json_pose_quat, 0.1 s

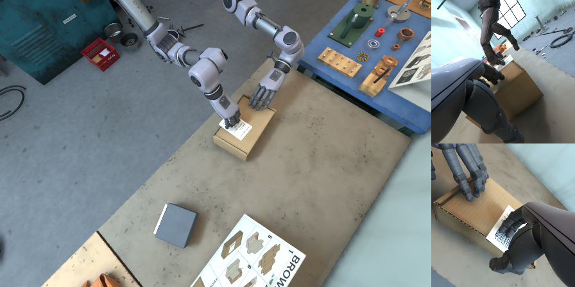R 580 -206 92, -12 -2 -99, 98 16 -12, 50, tips 15 14 125, 23 79 125, 5 78 125, -14 80 122, -35 80 110. L 621 -43 63, 4 -41 -91, -6 91 -41, 96, tips 15 12 123, 26 -105 124, 5 -107 125, -16 -106 122, -40 -102 103. Base. Camera 843 -496 802, -28 22 -93, 72 69 -5
{"right": {"position": [0.580, -0.206, 0.092], "rotation": [0.037, -0.646, -0.761, 0.046], "gripper": 0.050, "thumb": [0.015, 0.014, 0.125], "index": [0.023, 0.079, 0.125], "middle": [0.005, 0.078, 0.125], "ring": [-0.014, 0.080, 0.122], "little": [-0.035, 0.080, 0.110]}, "left": {"position": [0.621, -0.043, 0.063], "rotation": [0.015, -0.034, 0.977, -0.208], "gripper": 0.096, "thumb": [0.015, 0.012, 0.123], "index": [0.026, -0.105, 0.124], "middle": [0.005, -0.107, 0.125], "ring": [-0.016, -0.106, 0.122], "little": [-0.040, -0.102, 0.103]}, "base": [0.000, 0.000, 0.000]}

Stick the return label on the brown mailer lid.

{"right": {"position": [0.597, -0.198, 0.090], "rotation": [0.039, -0.645, -0.762, 0.049], "index": [0.024, 0.079, 0.125], "middle": [0.005, 0.080, 0.125]}, "left": {"position": [0.618, -0.043, 0.054], "rotation": [0.008, -0.038, 0.981, -0.191], "gripper": 0.089, "index": [0.026, -0.105, 0.125], "middle": [0.005, -0.093, 0.128], "ring": [-0.016, -0.106, 0.121], "little": [-0.039, -0.102, 0.104]}}
